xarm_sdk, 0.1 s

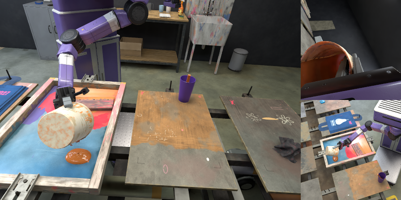R 685 -583 1086, 89 -25 39, -37 11 92, 13. Camera 1170 -722 1460, -56 58 -59, 69 72 6
arm.set_servo_cartesian([684.8, -583.3, 1085.6, 67.1, 0.2, 74.4])
arm.set_gripper_position(104)

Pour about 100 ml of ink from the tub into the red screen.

arm.set_servo_cartesian([684.9, -583.1, 1086.5, 66.7, 0.4, 74.4])
arm.set_gripper_position(0)
